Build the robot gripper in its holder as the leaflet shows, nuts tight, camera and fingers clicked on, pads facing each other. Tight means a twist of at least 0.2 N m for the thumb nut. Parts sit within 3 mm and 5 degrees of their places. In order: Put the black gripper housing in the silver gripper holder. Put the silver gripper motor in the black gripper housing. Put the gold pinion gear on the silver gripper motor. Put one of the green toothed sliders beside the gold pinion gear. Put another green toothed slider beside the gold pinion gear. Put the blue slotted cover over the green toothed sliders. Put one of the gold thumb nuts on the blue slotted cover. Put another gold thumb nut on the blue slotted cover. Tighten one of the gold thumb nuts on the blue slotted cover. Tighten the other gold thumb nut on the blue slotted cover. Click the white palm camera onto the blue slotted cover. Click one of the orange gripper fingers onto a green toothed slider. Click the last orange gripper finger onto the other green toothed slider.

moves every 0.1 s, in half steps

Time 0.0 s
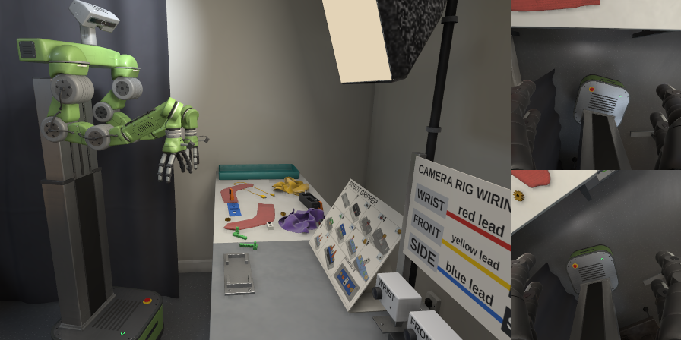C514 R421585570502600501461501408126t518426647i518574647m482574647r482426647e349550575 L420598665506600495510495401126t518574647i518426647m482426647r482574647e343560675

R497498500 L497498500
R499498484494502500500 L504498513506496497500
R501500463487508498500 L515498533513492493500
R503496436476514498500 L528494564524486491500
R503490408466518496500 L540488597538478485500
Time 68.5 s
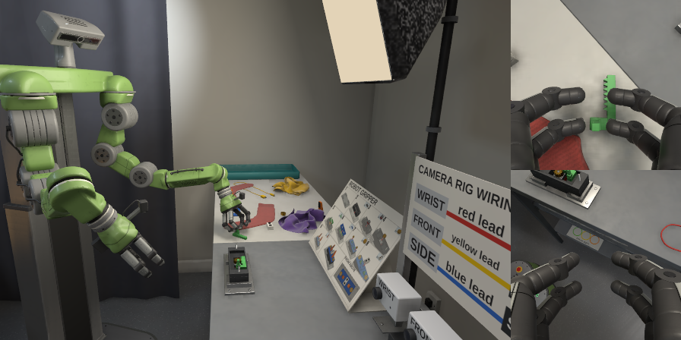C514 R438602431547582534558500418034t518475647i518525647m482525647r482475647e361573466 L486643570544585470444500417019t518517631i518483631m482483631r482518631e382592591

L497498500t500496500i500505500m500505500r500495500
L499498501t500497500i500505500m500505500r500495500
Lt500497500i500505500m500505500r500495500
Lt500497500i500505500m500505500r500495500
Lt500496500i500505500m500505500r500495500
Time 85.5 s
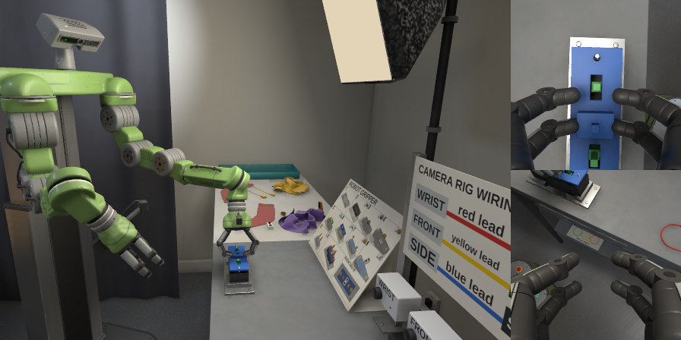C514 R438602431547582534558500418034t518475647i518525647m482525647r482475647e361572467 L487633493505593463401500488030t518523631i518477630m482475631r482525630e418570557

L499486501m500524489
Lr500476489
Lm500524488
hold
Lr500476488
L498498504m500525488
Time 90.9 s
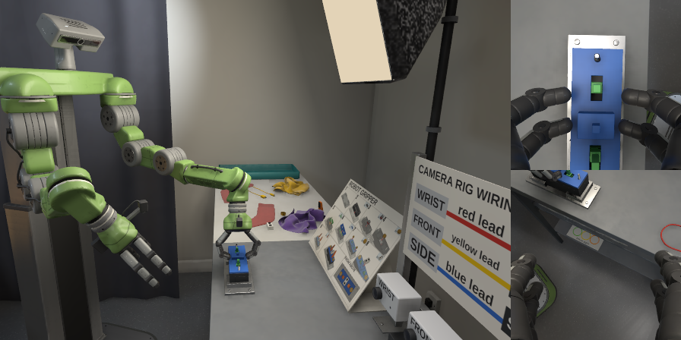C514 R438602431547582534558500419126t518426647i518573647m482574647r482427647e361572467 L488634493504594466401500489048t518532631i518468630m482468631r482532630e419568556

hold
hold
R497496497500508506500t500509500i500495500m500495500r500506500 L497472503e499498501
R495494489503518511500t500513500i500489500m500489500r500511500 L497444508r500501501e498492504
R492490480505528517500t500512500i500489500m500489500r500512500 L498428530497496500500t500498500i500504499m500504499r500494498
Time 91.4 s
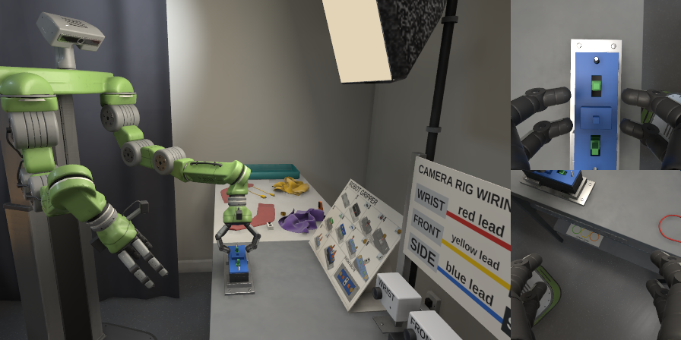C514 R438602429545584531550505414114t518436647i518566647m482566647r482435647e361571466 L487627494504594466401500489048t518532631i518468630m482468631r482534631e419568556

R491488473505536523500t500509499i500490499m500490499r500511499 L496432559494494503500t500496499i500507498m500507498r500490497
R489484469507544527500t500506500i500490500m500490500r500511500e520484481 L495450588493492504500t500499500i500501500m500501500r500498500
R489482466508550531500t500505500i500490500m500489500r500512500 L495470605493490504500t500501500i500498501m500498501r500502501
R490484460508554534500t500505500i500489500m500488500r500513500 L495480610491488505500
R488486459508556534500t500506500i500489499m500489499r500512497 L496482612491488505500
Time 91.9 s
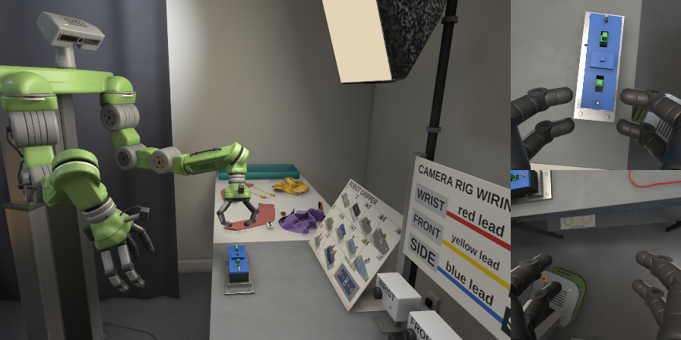C514 R435599418531593521504520402088t518446647i518550647m482549647r482452646e366563462 L486616519506591459402497480045t518531631i518470630m482470631r482531631e412571571

R488484459505558531500t500507500i500489496m500489494r500512492e526464478 L493482612493490504500m500499500e492506532
R488484459501558530500t500508500i500488490m500488489r500513486e526476478 L493480612491490503500e494506528
R488484459497560525500t500508498i500487485m500487485r500512487 L493480612492488500500
R487484460494560523500t500509494i500489487m500489489r500510491e522482485 L493482614492490500500e485508531
R488484462494560523500t500509491i500491493m500491494r500503497e526488484 L493482612492492500500
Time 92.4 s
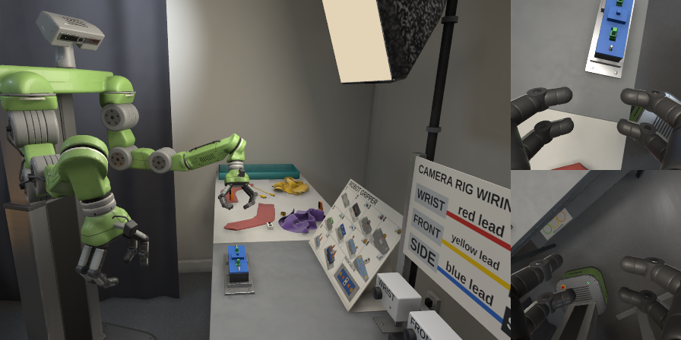C514 R432595407516598510452516414058t518457644i518532633m482531632r482470631e372555456 L485612546509588454404495471046t518531631i518469631m482469631r482531631e405575586

R489486463494558523500t500510488i500497498m500497498r500503499e527484482 L493482612493490498500e494504525
R491488467493550518500t500511490i500496500m500497500r500502500 L493482612494490497500
R492490474493540515500t500509493i500498500 L495482613493492496500
R493490481495530513500t500504500i500497499m500497499r500503499e520490486 L493480612493492496500
R496492487497522508500t500502501i500489496m500489496r500511496 L495480610496492496500
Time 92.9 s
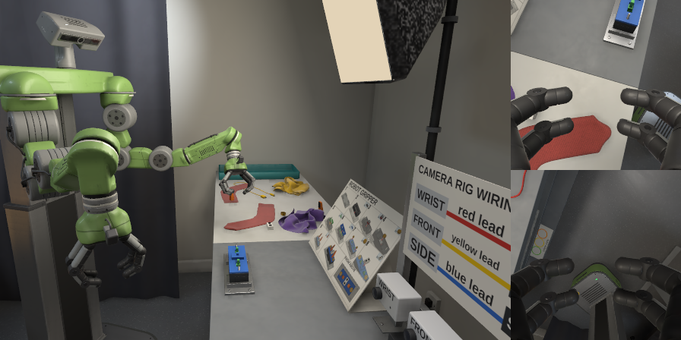C514 R430593398501600501418501443038t518472632i518526630m482525630r482474630e377550452 L483606578517584449407497463046t518531631i518469631m482469631r482531631e399575597

R496496493496512504500t500500499i500499500m500499500r500501500 L493482609497492494500
Rt500502498i500502501m500502501r500498501 L494482603496492493500
R497498503500500500500 L494486586497494494500
L494488564499494496500
L496494534
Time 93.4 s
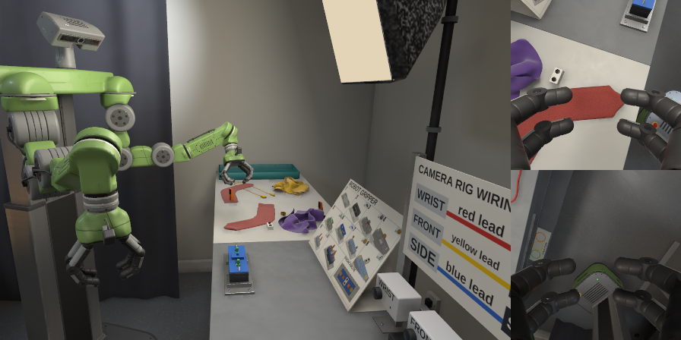C514 R429592397499600500416499446036t518474631i518525630m482525630r482475630e378549451 L482602600525582448409500458046t518531631i518469631m482469631r482531631e398573606

hold
hold
hold
hold
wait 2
R497498503
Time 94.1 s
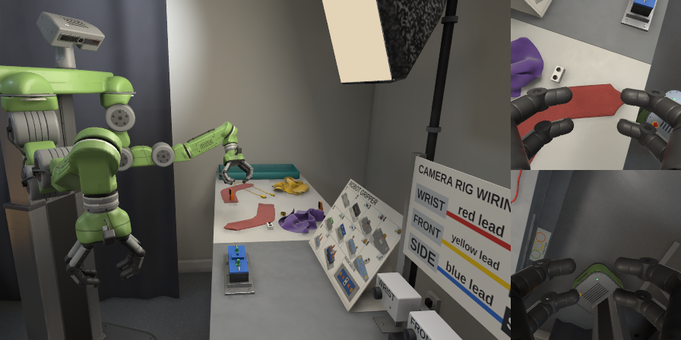C514 R429592397499600500416499446036t518474631i518526631m482525630r482474630e378549451 L482602601525582448410500457046t518531631i518469631m482469631r482531631e398573606

hold
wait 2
B502504504
B506513511
B511522520
R505494511 B515530527
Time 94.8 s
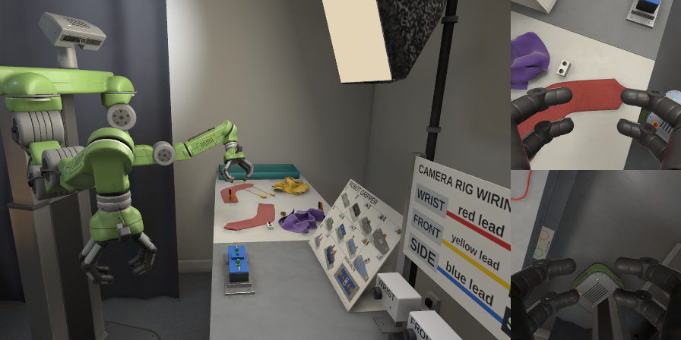C514 R434593401500600501417500444036t518474631i518526631m482526630r482474630e385549457 L483601606526582449411501455046t518531631i518469631m482469631r482531631e400573613

B518539535
B521546541
B523552546
L496498501 B525556550
B526559553
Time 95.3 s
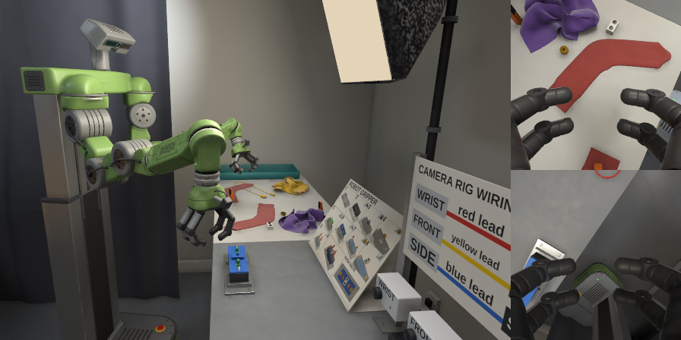C514 R476592446499600500428500431036t518474631i518526631m482526630r482474630e415549490 L490602656534582454420500441046t518531631i518469631m482469631r482531631e405573646

B527562555
B528563556
B528562555
B526560553
B525556550
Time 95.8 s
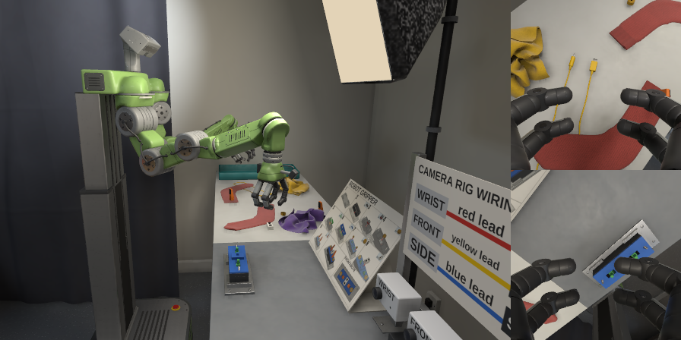C514 R516592509499600500443499418036t518474631i518526631m482526630r482474630e447549538 L486603717543582462433500425046t518531631i518469631m482469631r482531631e405573689

B523551546
B521545541
B518539535
B514531528
B510522520
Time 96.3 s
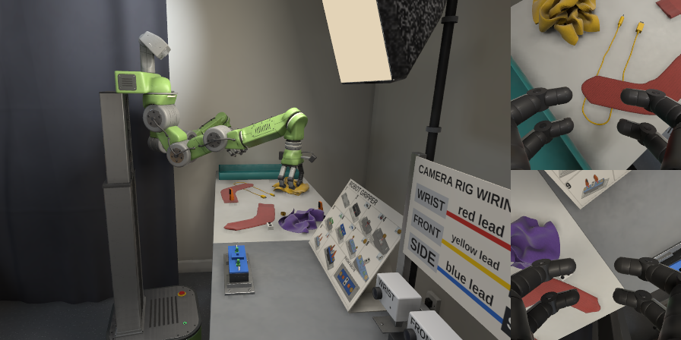C514 R535592557499600499456499410036t518474631i518526631m482526630r482474630e463549576 L475603759548582468445500416046t518531631i518469631m482469631r482531631e399573719

B506512512
B504504505
B507499504
B516496508
B526494514
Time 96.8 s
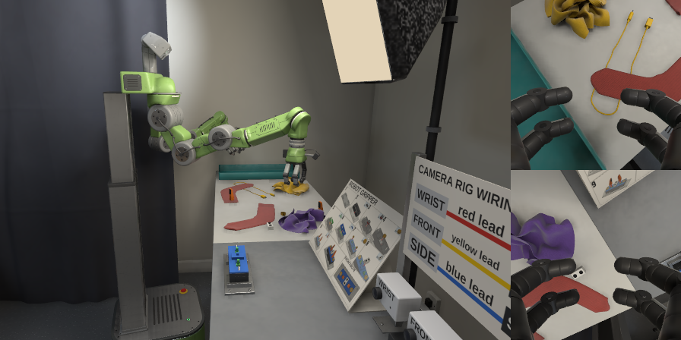C514 R540592565500600500459500409036t518474631i518526631m482526630r482474630e469549583 L473601764550582470448501415046t518531631i518469631m482469631r482531631e401573724

B535493519
B543493523
B547492525
B549491526
B549491526
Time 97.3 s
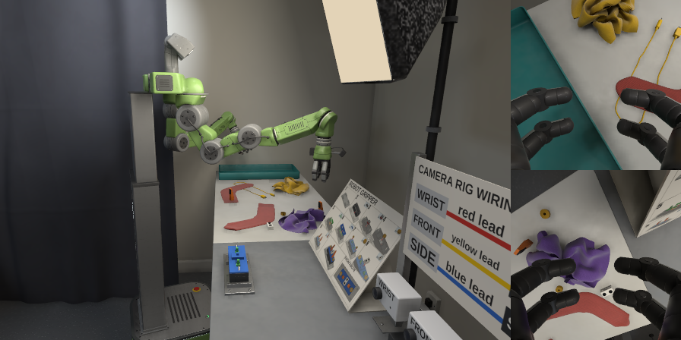C514 R570593584499600499467499406036t518474631i518526631m482526630r482474630e496549595 L487603777551582474455500411046t518531631i518469631m482469631r482531631e416573729

B546491525
B541492523
B535494520
B527495515
B517497509
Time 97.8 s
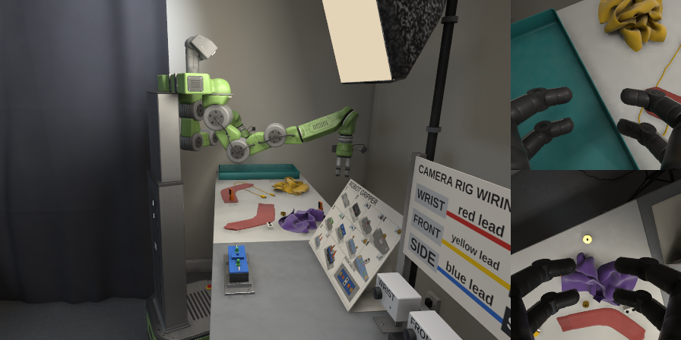C514 R595593603499600499475499403036t518474631i518526631m482526630r482474630e520549608 L497603789553582479463500407046t518531631i518469631m482469631r482531631e430573735

hold
hold
hold
hold
hold
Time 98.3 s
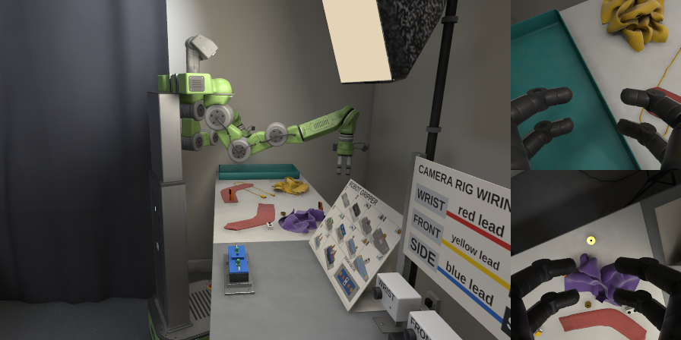C514 R595592604500600500475500403036t518474631i518526631m482526630r482474630e522549609 L496602789554582479463500407046t518531631i518469631m482469631r482531631e430573736

hold
hold
hold
hold
hold
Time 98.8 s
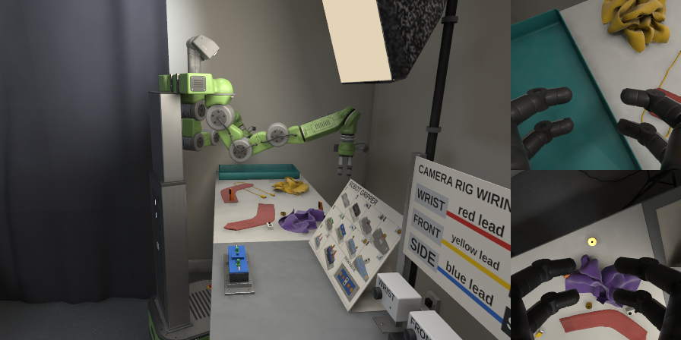C514 R596592604499600500475499403036t518474631i518526631m482526630r482474630e522549609 L497602790553582479463500407046t518531631i518469631m482469631r482531631e431573736

R499522501
R501552504
R500576506500498500500
R498586504
R497594506
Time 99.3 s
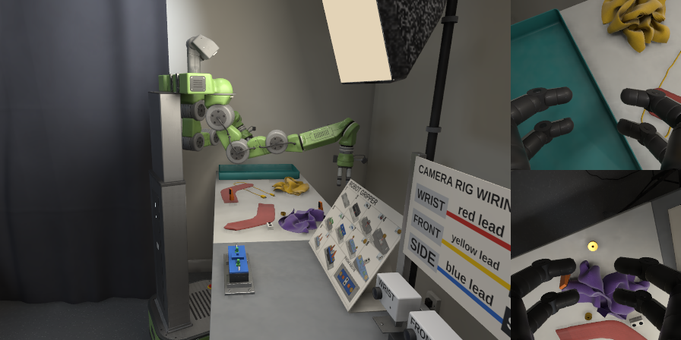C514 R597607605499600500476499403036t518474631i518526631m482526630r482474630e521559610 L497602790553582479463500407046t518531631i518469631m482469631r482531631e431573736

R497594506500498497500
R497590506
R498582504
R500566503
R499548501
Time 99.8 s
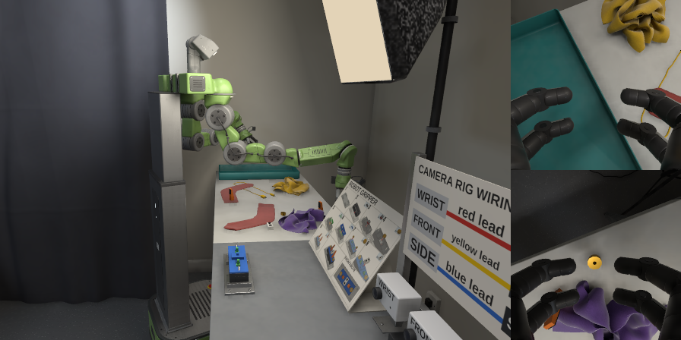C514 R597629606499600500477500403036t518474631i518526631m482526630r482474630e520571610 L497602789553582479463500407046t518531631i518469631m482469631r482531631e431573736

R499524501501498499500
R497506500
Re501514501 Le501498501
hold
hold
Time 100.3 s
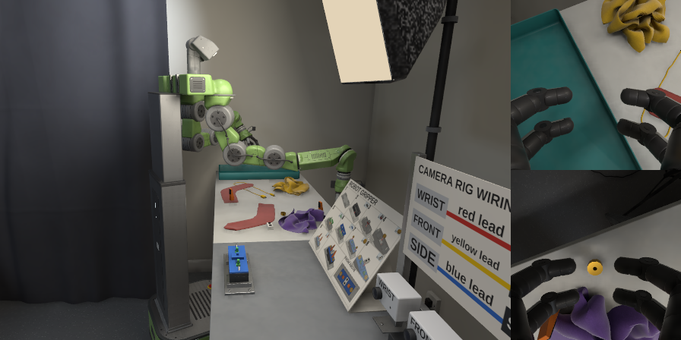C514 R597634607500600500478500403036t518474631i518526631m482526630r482474630e520575610 L497603789553582479463500407046t518531631i518469631m482469631r482531631e431573736

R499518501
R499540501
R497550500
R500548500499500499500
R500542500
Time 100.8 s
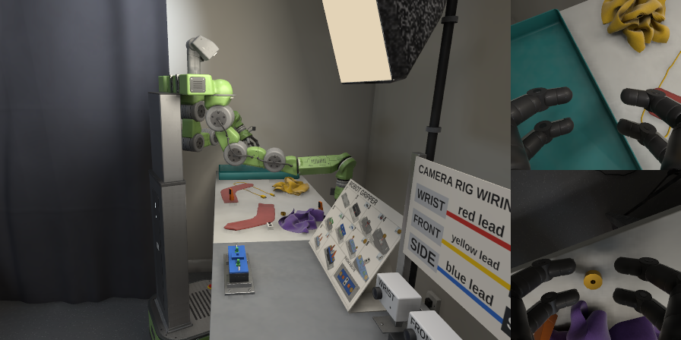C514 R597644607499600500478500403036t518474631i518526631m482526630r482474630e520578610 L497602789553582479463500407046t518531631i518469631m482469631r482531631e431573736

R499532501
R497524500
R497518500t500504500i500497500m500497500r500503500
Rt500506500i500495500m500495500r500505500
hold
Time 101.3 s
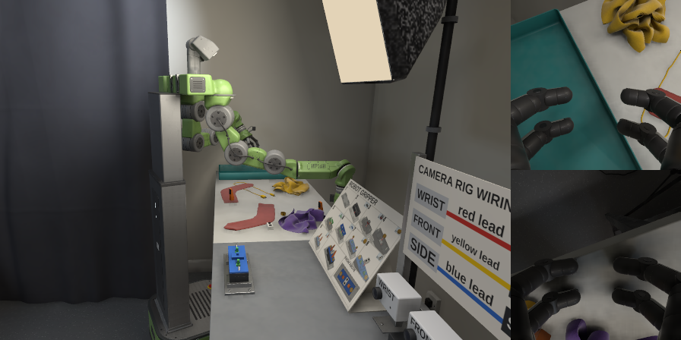C514 R597650607500600500478500403033t518476631i518525631m482524630r482475630e520580610 L497602789553582479463500407046t518531631i518469631m482469631r482531631e431573736

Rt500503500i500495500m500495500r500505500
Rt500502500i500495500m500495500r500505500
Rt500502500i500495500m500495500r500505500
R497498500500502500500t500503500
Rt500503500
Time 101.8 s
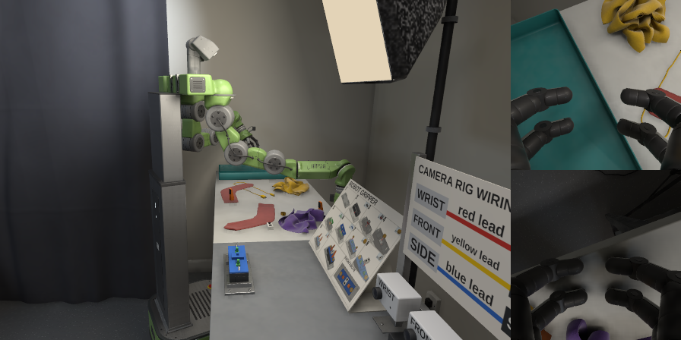C514 R597650607500600500477500403019t518481631i518517630m482516630r482483630e520580611 L497602789553582479463500407046t518531631i518469631m482469631r482531631e431573736

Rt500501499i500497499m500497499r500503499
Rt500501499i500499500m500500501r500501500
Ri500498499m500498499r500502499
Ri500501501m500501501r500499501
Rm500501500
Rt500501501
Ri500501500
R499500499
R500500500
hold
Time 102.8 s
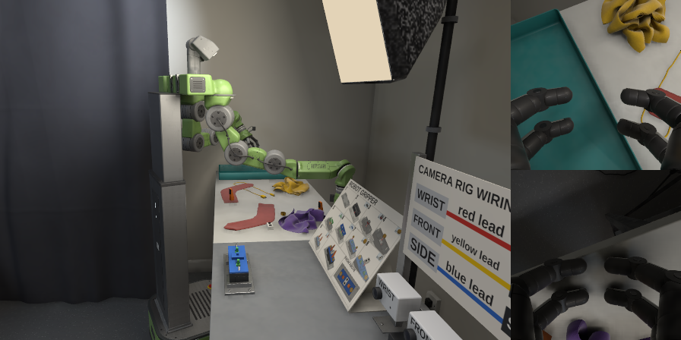C514 R597650607500600500477500403016t518484631i518516631m482516631r482484631e520580611 L497602789553582479463500407046t518531631i518469631m482469631r482531631e431573736

hold
hold
R497468500
R497436503500496500500t500497500i500502500m500502500r500497500
R498420518500486500500t500492500i500508500m500508500r500492500
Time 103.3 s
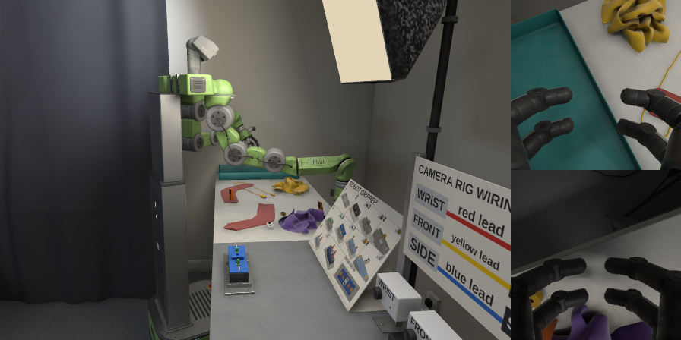C514 R597642608500600500479500402018t518483631i518517631m482517631r482483631e520578611 L497602789553582479463500407046t518531631i518469631m482469631r482531631e431573736

R498422538500476500500t500490500i500510500m500510500r500490500
R497448561500462500500
R497482578501450501500i500504500
R497498578500450503500
R497500566501456501500
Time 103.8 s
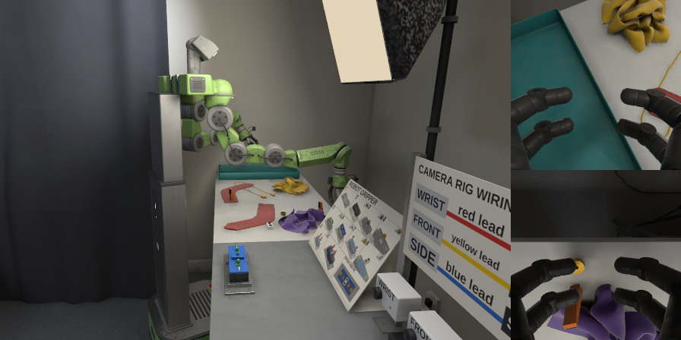C514 R597633626500600499518499402036t518474631i518526631m482526631r482474631e520574618 L497602790553582479463500407046t518531631i518469631m482469631r482531631e431573736

R498502549501466501500
R498502535500476500500
R498498518
hold
hold
hold
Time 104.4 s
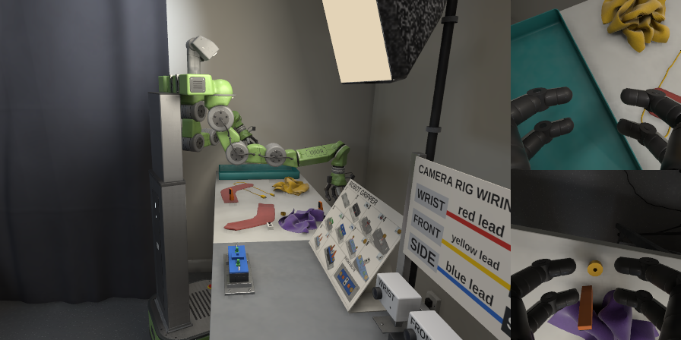C514 R597634632500600499532499405036t518474631i518526631m482526631r482474631e520574622 L497602790553582479463500407046t518531631i518469631m482469631r482531631e431573736

R496518498501498499500
R494538500
R494550500500498500500
R497550500
R497544500
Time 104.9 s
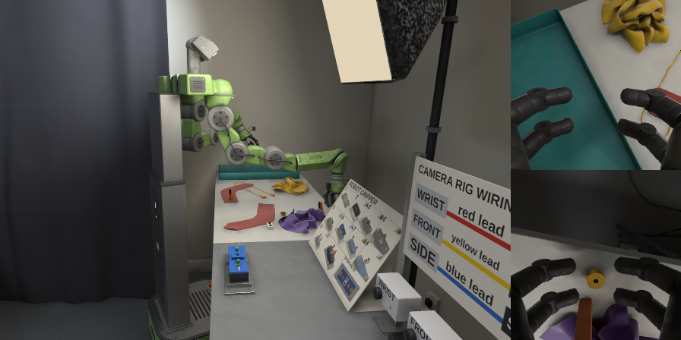C514 R596644632500600500534500406036t518474631i518526631m482526631r482474631e519578622 L497602790553582479463500407046t518531631i518469631m482469631r482531631e431573736

R499534499
R499524499
R497518500t500504500i500497500m500497500r500503500
R497508500t500506500i500495500m500492500r500505500
Ri500495500m500495500r500505500
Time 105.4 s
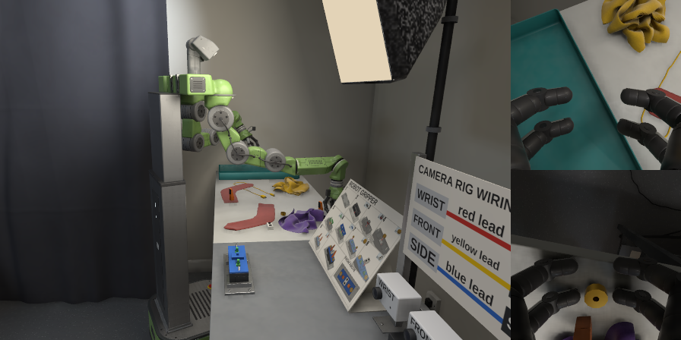C514 R596650632500600500534500406033t518476631i518525631m482525631r482475631e520580622 L497602790553582479463500407046t518531631i518469631m482469631r482531631e431573736

Ri500495500m500495500r500505500
Rt500502500i500495500m500495500r500505500
Ri500495500r500505500
Rt500503500m500500499r500501500
Rt500504500m500501500
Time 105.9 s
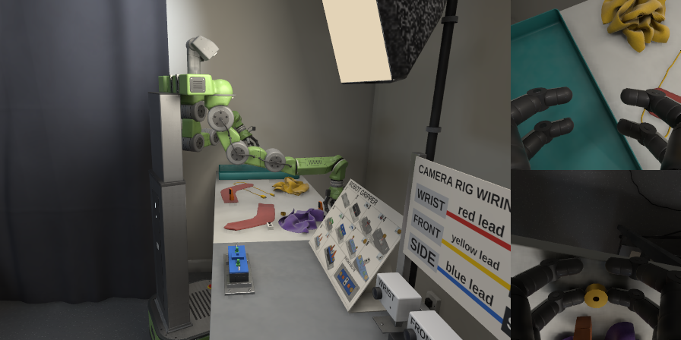C514 R596650632500600500534500406020t518481631i518517631m482519631r482481632e519580622 L497602790553582479463500407046t518531631i518469631m482469631r482531631e431573736

Rt500500499i500498499m500496498r500504498
Rt500501498i500495497m500492497r500508496
Rt500502497i500493496m500489495r500510495
Rm500490496
hold
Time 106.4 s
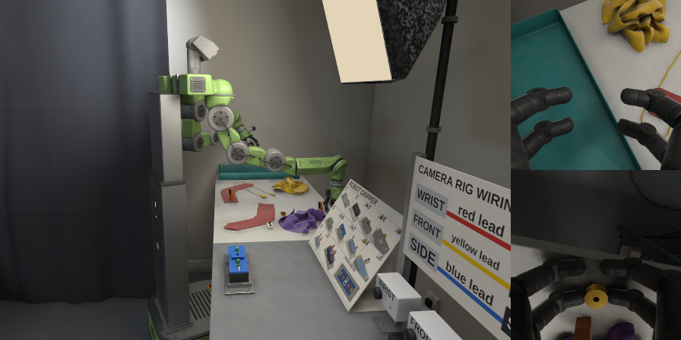C514 R596650632500600500534500406010t518484628i518510627m482518630r482482630e519580622 L497602790553582479463500407046t518531631i518469631m482469631r482531631e431573736

R499494499r500509496 L499498499500502500500t500499500i500503500m500503500r500497500
R499472499 L496500496506508500500t500496500i500505500m500505500r500495500
R499444499t500499501i500501501m500492497r500508497 L495502491511518500500t500498500i500501500m500501500r500499500
R499420499t500499503i500507504m500498500r500503500 L492504489516528502500t500495498i500504498m500505498r500495498
R497406500501498501500 L489506486521538502500t500498500i500501500m500502500r500498500
